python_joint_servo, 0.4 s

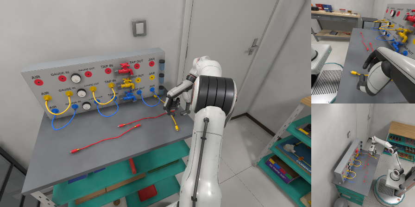R joints 37 34 73 -20 133 -145, 490 -210 52, -44 15 -88, 37 93 -3, 11, tips 24 43 154, 25 90 157, 9 62 105, -14 57 93, -30 56 84. Torso joints 357. Base. Head -23 38. Camera 20 121 586, 72 -31 -62, -40 -92 0
arm.servo_j([0.638, 0.602, 1.282, -0.350, 2.316, -2.524])
arm.gripper.move(0.011)
arm.move_thumb(0.024, 0.043, 0.154)
arm.move_index(0.025, 0.090, 0.157)
arm.move_middle(0.009, 0.062, 0.105)
arm.move_ring(-0.014, 0.057, 0.093)
arm.move_little(-0.030, 0.056, 0.084)
torso.move(0.357)
base.move(0.000, 0.000, 0.000)
head.move(-0.409, 0.672)

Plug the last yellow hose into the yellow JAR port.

arm.servo_j([0.628, 0.640, 1.284, -0.407, 2.371, -2.612])
arm.move_index(0.024, 0.090, 0.157)
arm.move_middle(0.008, 0.062, 0.105)
arm.move_ring(-0.014, 0.058, 0.093)
arm.move_little(-0.030, 0.055, 0.084)
